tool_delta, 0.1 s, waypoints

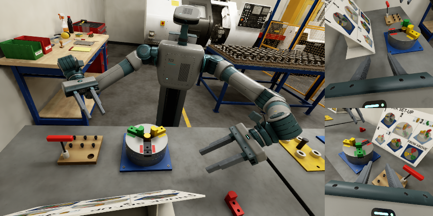R -227 410 515, 59 54 -60, -71 0 -70, 46. L 204 428 343, -78 62 -8, -11 -2 99, 60. Base. Camera 567, 7 56 83, 99 -12 0

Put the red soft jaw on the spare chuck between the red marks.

R500500500500500500500 L442446456508498495500 B500500500
